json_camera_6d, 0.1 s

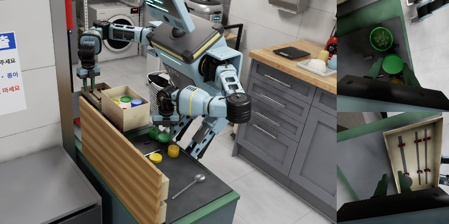R -420 -126 1815, -8 87 49, 80 -24 55, 28. L -20 110 1547, -8 87 49, 99 1 14, 54. Base. Camera 903, 8 -87 -49
{"right": {"position": [-0.420, -0.126, 1.815], "rotation": [-0.592, -0.437, 0.678, 0.803, -0.240, 0.546], "gripper": 0.028}, "left": {"position": [-0.020, 0.110, 1.547], "rotation": [-0.119, -0.496, 0.860, 0.990, 0.009, 0.142], "gripper": 0.054}, "base": [0.000, 0.000, 0.000]}

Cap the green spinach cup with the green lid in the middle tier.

{"right": {"position": [-0.420, -0.126, 1.815], "rotation": [-0.592, -0.436, 0.678, 0.803, -0.240, 0.546], "gripper": 0.028}, "left": {"position": [-0.037, 0.067, 1.554], "rotation": [-0.118, -0.501, 0.857, 0.990, 0.004, 0.139], "gripper": 0.044}, "base": [0.000, 0.000, 0.000]}
